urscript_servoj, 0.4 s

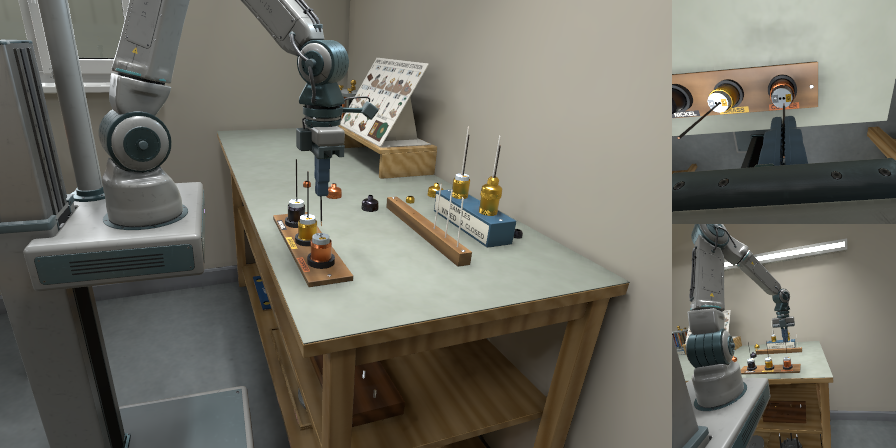R joints -20 14 -51 125 15 47 -45, 398 -163 171, 0 1 -100, 6 -100 -1, 2. Torso joints 552. Base. Camera 215 -931 432, 25 89 -39, 97 -26 2
servoj([-0.3506, 0.2452, -0.8967, 2.1792, 0.2703, 0.8280, -0.7781])
rq_move(250)
set_torso([0.552])
set_base([0.000, 0.000, 0.0000])

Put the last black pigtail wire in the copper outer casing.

servoj([-0.3429, 0.2566, -0.8894, 2.1821, 0.2822, 0.8180, -0.7878])
rq_move(255)
set_base([0.000, 0.000, -0.0004])
